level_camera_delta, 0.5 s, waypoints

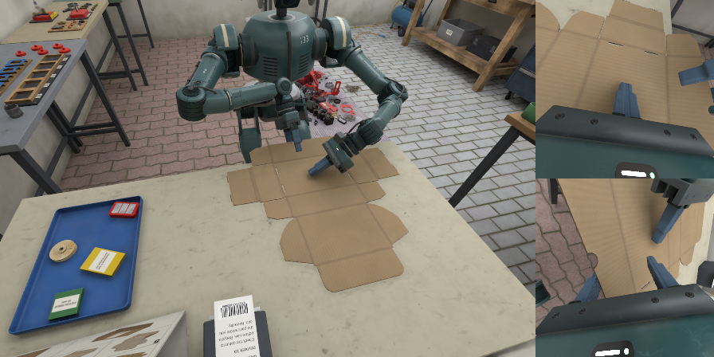R 100 588 694, 25 76 -59, 19 -64 -75, 75. L 152 600 589, -76 63 -19, -24 0 97, 0. Base. Camera 618, 1 73 68, 100 -1 0

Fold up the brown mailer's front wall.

R499493498499501500433 L501511501502500498501 B500500500
